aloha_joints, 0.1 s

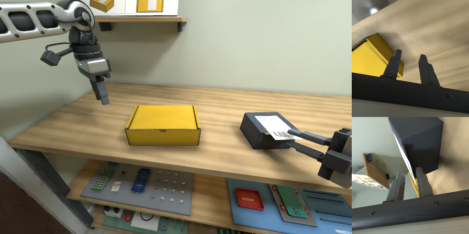R joints 106 112 -119 135 -90 8 -99, 409 -314 881, 87 43 -23, -25 -1 -97, 23. L joints 119 34 -110 71 -67 95 -12, 527 231 941, 0 0 -100, 71 70 0, 35. Torso joints 247. Base. Head 0 34. Camera 129 0 1138, 83 0 -56, 0 -100 0
[2.072, 0.597, -1.923, 1.238, -1.167, 1.654, -0.209, 0.31, 1.842, 1.962, -2.073, 2.349, -1.573, 0.135, -1.721, 0.21, 0.247, 0.000, 0.000, 0.000, -0.001, 0.594]

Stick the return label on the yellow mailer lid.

[2.072, 0.597, -1.922, 1.236, -1.166, 1.655, -0.210, 0.31, 1.865, 1.929, -2.098, 2.327, -1.649, 0.123, -1.642, 0.21, 0.246, 0.000, 0.000, 0.000, 0.000, 0.594]
